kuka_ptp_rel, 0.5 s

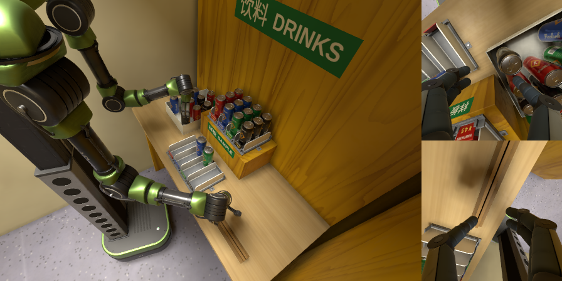R joints 31 3 94 38 -87 105, 474 -379 130, 0 0 -100, -71 -70 1, 49, tips 0 -33 145, 12 32 146, -12 33 146. L joints -9 -1 109 -39 -99 -108, 468 224 196, -1 -2 -100, 30 95 -2, 74, tips 0 46 146, 12 -45 147, -12 -45 147. Torso joints 831. Base. Camera 293 -662 1010, 23 60 -77, 96 -29 6

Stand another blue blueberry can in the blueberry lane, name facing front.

R: PTP_REL {A1 -0.02, A2 0.03, A3 -0.05, A4 -0.01, A5 0.02, A6 0.01}
R: GRIP(49.4)
L: PTP_REL {A1 20.26, A2 -1.71, A3 1.70, A4 3.64, A5 8.01, A6 -10.46}
L: GRIP(73.3)
